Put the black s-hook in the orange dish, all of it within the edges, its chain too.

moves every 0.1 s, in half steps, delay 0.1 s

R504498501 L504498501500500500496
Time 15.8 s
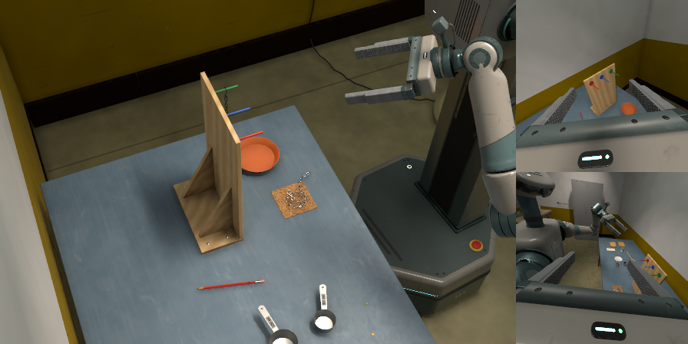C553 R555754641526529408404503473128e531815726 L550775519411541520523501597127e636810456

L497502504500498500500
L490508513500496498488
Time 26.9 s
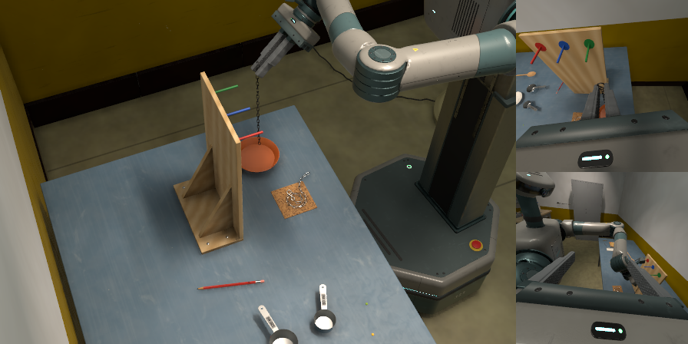C553 R555754641526529408404503473128e531814726 L499828574435566462449500586011e565772519

hold
hold
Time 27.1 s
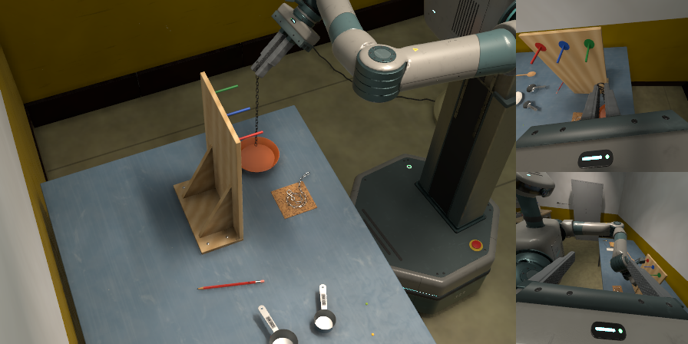C553 R555754641526529408404503473128e531814726 L499828574435566462449500586011e565772519

hold
hold
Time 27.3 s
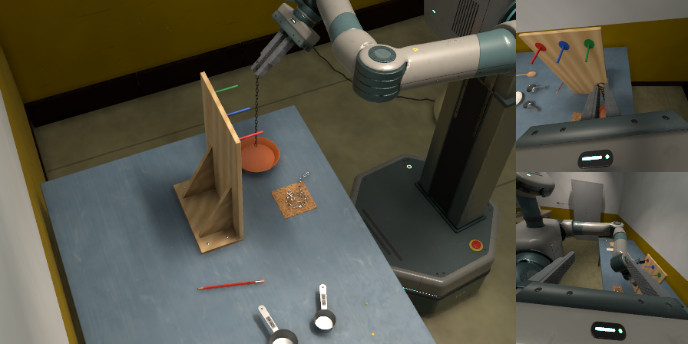C553 R555754641526529408404503473128e531814726 L499828574435566462449500586011e565772519

hold
hold
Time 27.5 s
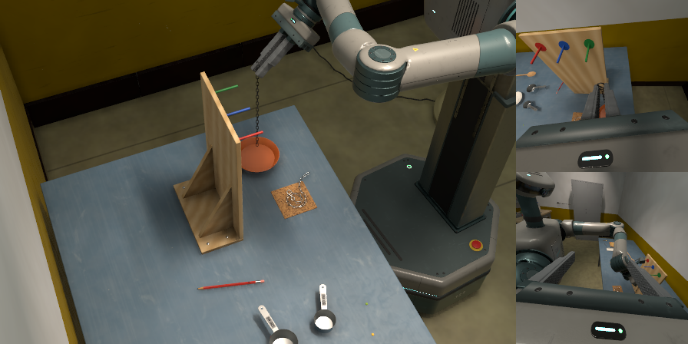C553 R555754641526529408404503473128e531814726 L499828574435566462449500586011e565772519

hold
L502506498
L502516498
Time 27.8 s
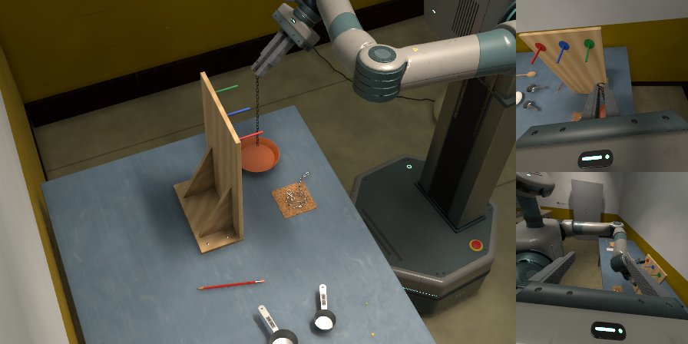C553 R555754641526529408404503473128e531814726 L499828574435566462449500586011e565772519

L504536499
L504554501
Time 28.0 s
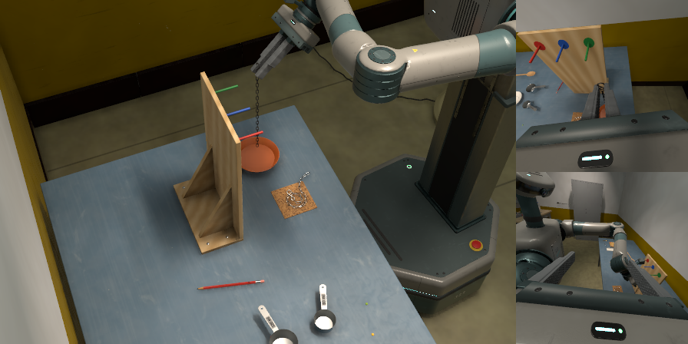C553 R555754641526529408404503473128e531814726 L499831574435566462449500586011e565774519

L504578501
L502596500
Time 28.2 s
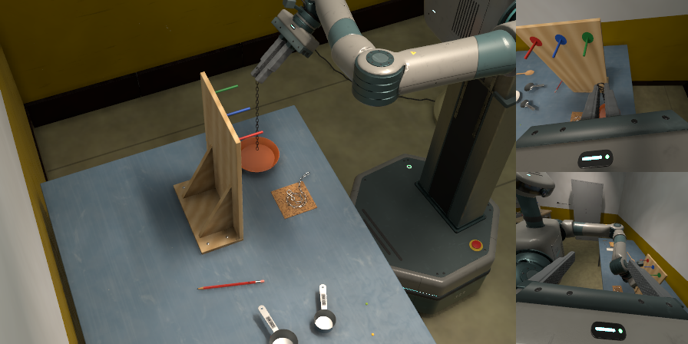C553 R555754641526529408404503473128e531814726 L499836574436566461448500586011e565778519

L502608500
L504616501500500502500
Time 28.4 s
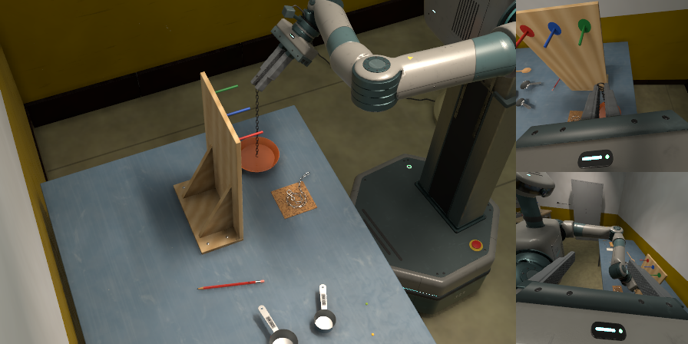C553 R555754641526529408404503473128e531814726 L499845574436566461449500586011e564783520

L504618501e500574514
L504620501e502574516
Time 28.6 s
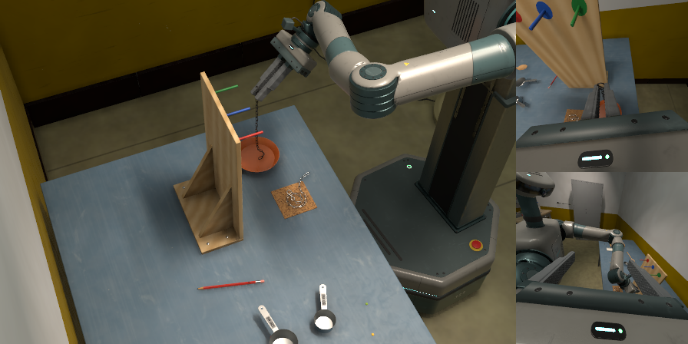C553 R555754641526529408404503473128e531814726 L499858574435566461448500586011e564790521

L504618501e504574517
L504618499500502502500e506576519
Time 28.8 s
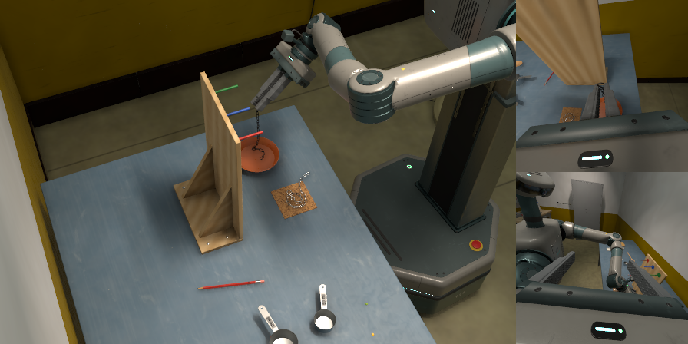C553 R555754641526529408404503473128e531814726 L499865574435566461448500586011e565796522

L504618499
L504618501
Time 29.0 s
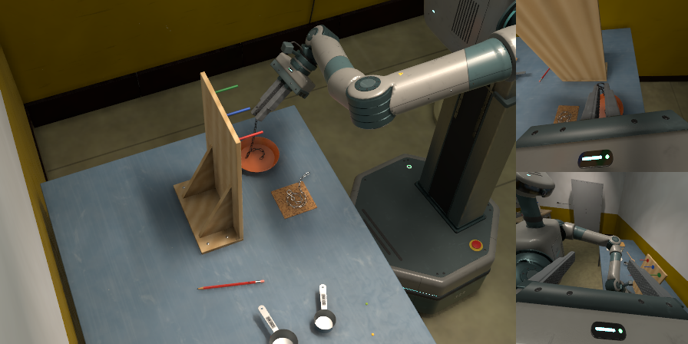C553 R555754641526529408404503473128e531814727 L499875574435565461449500586011e565802524

L504618501
L506618503
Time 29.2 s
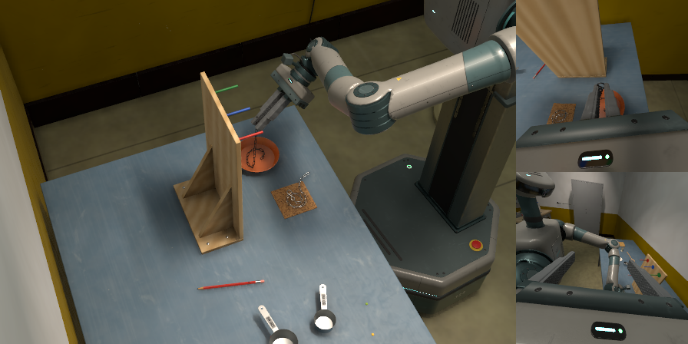C553 R555754641526529408404503473128e531814727 L499885574435565461449500586011e566809525

L508612503e514572532
L512604504500500502500
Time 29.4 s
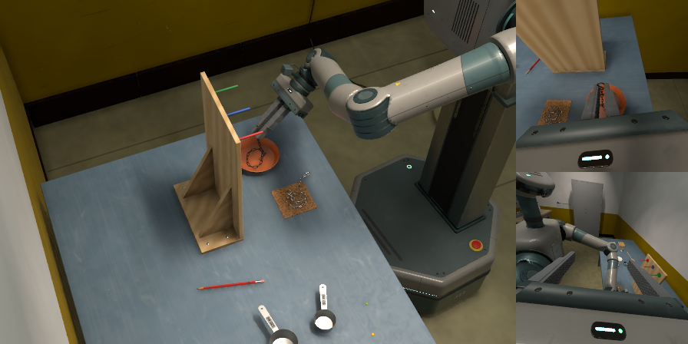C553 R555754641526529408404503473128e531814727 L499895575435565461449500586011e568815528

L511584506
L511566506
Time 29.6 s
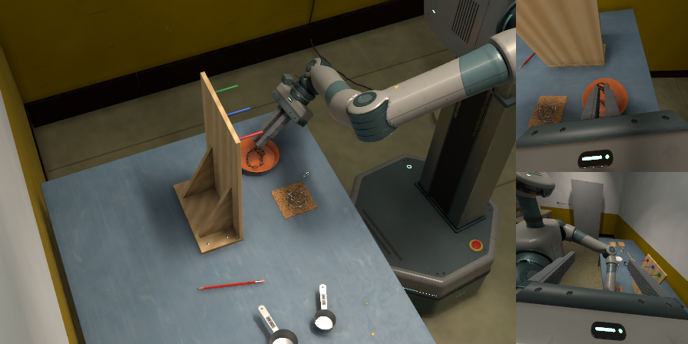C553 R555754641526529408404503473128e531814726 L500903575434564461449500586011e569820530

L510542503
L506524501
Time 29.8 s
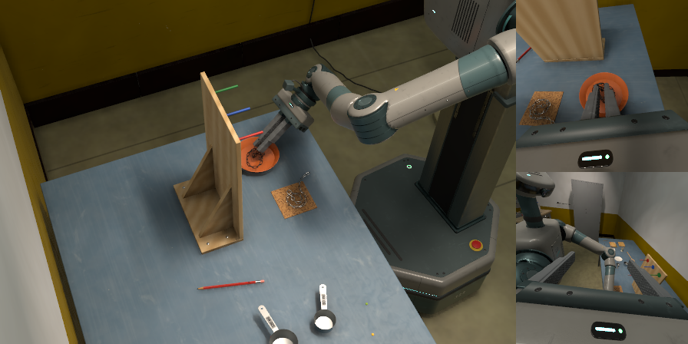C553 R555754641526529408404503473128e531814726 L501908575434564461449500586011e570823531

hold
hold
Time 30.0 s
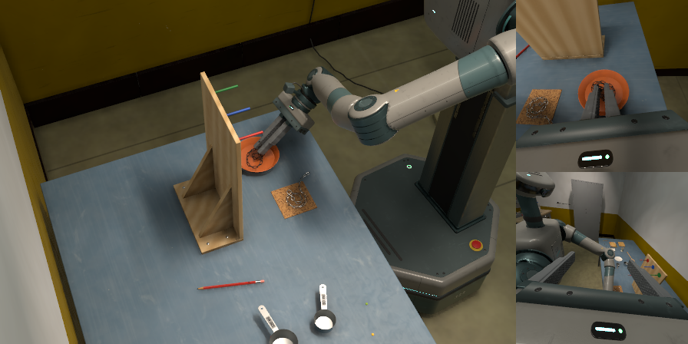C553 R555754641526529408404503473128e531814726 L501909576434564461449499586011e570824532

hold
hold
L502508498
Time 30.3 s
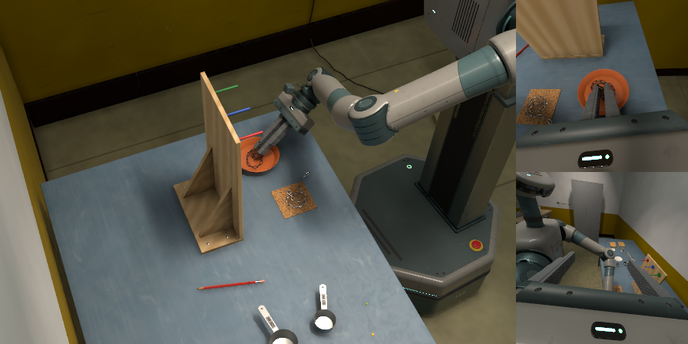C553 R555754641526529408404503473128e531814726 L501909576434564461449499586011e570825532

L502518498
L504518499
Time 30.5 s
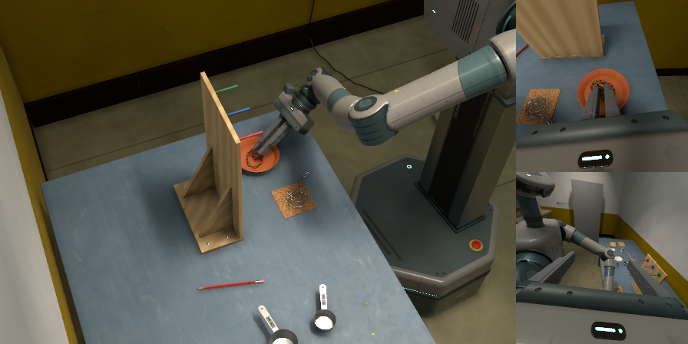C553 R555754641526529408404503473128e531814726 L501911575434564461449499586011e571825532

L504510501500500500519
L504502501
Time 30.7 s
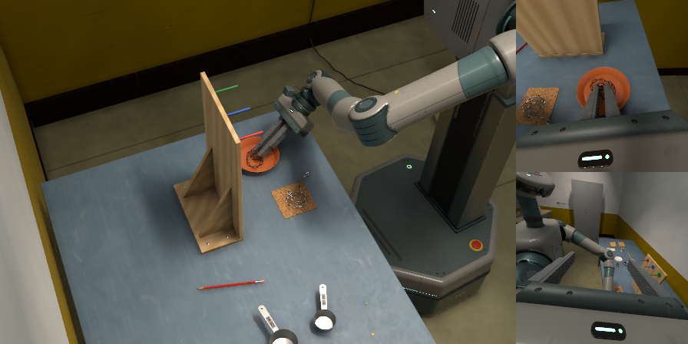C553 R555754641526529408404503473128e531814726 L501912575434564461449499586030e571826532

hold
hold
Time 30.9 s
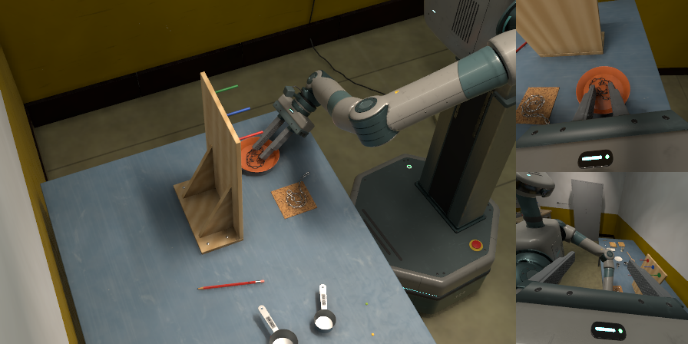C553 R555754641526529408404503473128e531814726 L501912576434564461449500586030e571826532

L502496498
L506484501
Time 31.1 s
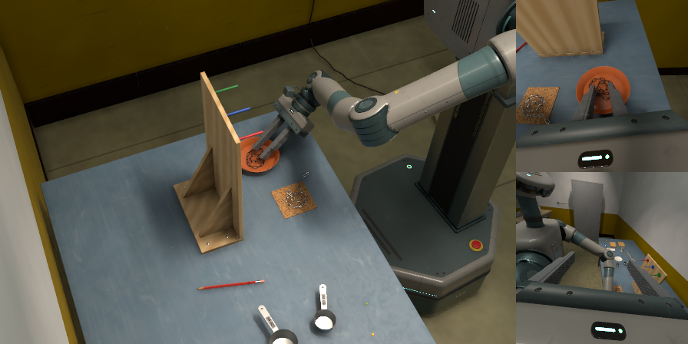C553 R555754641526529408404503473128e531814726 L501912576434564461449499586030e571826532

L510468503
L515442508e487466492
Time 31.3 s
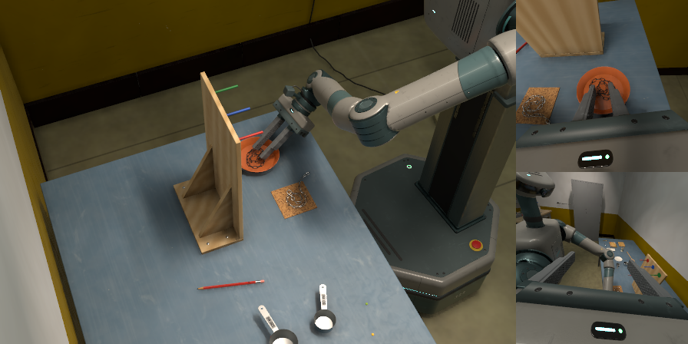C553 R555754641526529408404503473128e531814726 L502909576434565461449499586030e571825532

L523420511500500500540e483454488
L530400516e479442487
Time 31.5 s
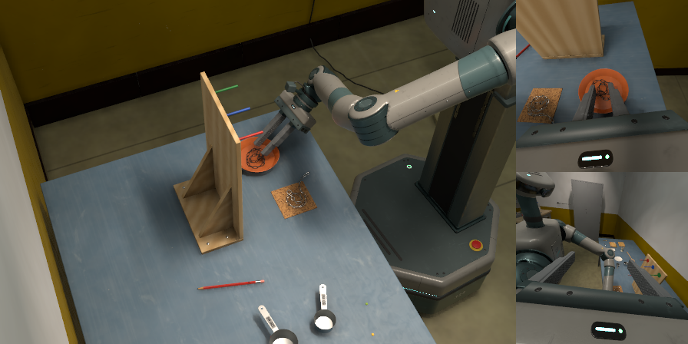C553 R555754641526529408404503473128e531814726 L503904577434564461449499586051e569822530

L540390521500500500540
L545386524500500500540e478434495
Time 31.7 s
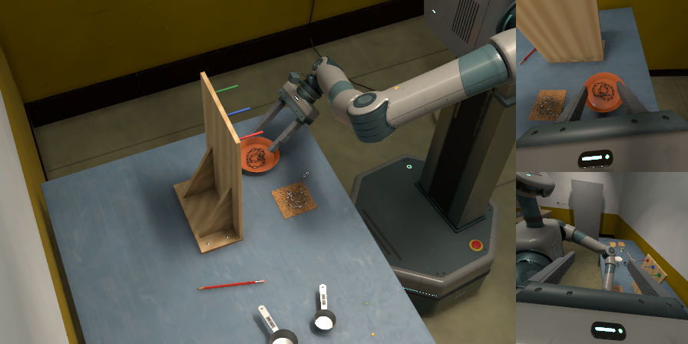C553 R555754641526529408404503473128e531815726 L505896578434565462449499586091e568817529

L545388526498500500537e473418509
L540408521e476426513
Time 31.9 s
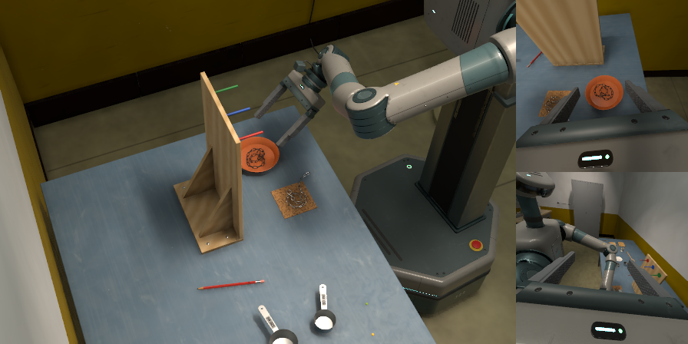C553 R555754641526529408404503473128e531814726 L509887580434565462449499586128e566811528

L528432516e482444514
L517462508e491470509
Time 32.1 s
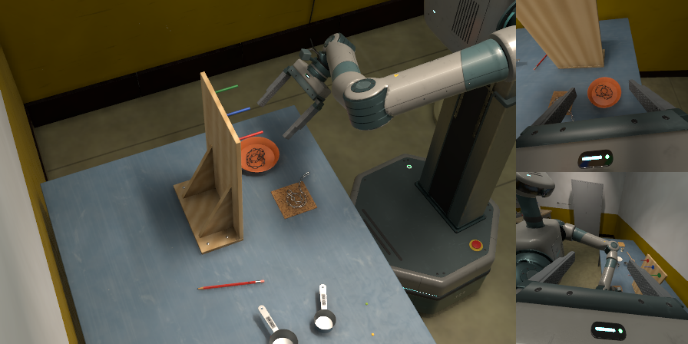C553 R555754641526529408404503473128e531814726 L512880582434564461449500586128e564805529

L510482503500498500500
hold
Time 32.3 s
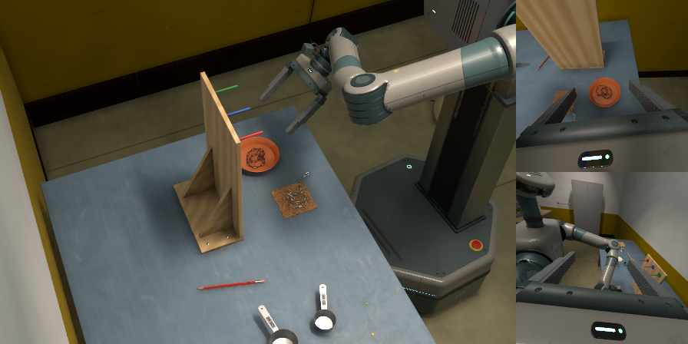C553 R555754641526529408404503473128e531814726 L512878583434564461449500586128e564804530

hold
hold
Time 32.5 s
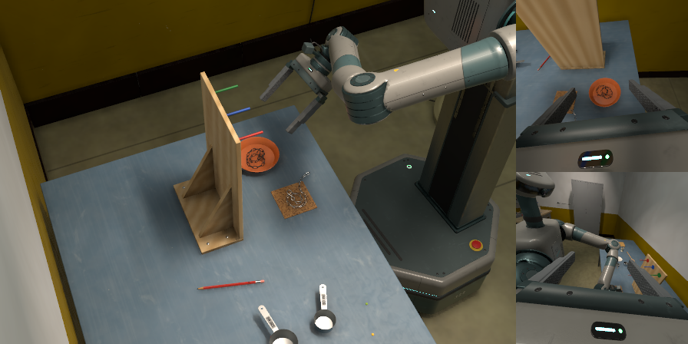C553 R555754641526529408404503473128e531814726 L512878582434564461449500586128e564804530

hold
hold
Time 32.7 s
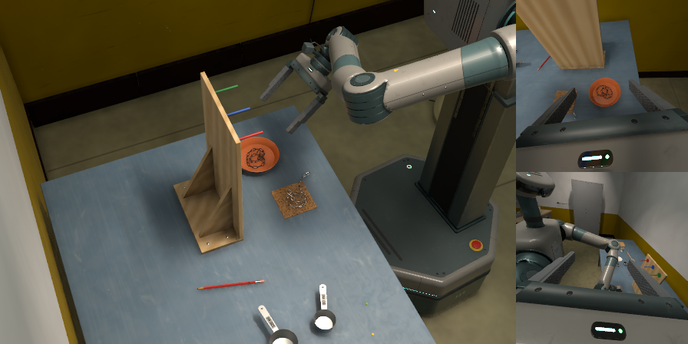C553 R555754641526529408404503473128e531814726 L513878583434564461449500586128e564804530

hold
hold
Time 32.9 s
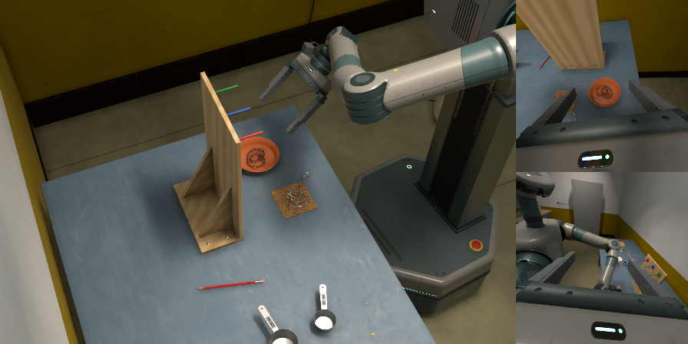C553 R555754641526529408404503473128e531814726 L513878583434564461449500586128e564804530

hold
hold
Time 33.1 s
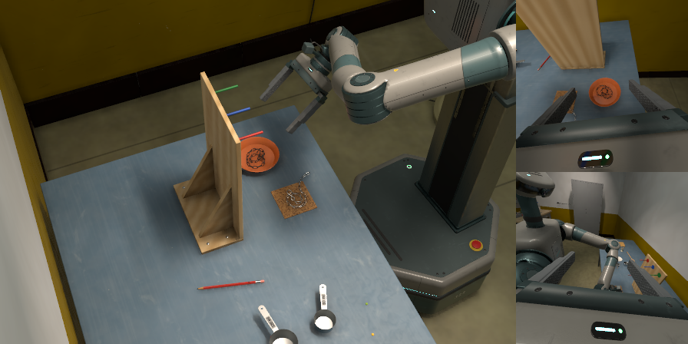C553 R555754641526529408404503473128e531814726 L513878583434564461449500586128e564804530

done
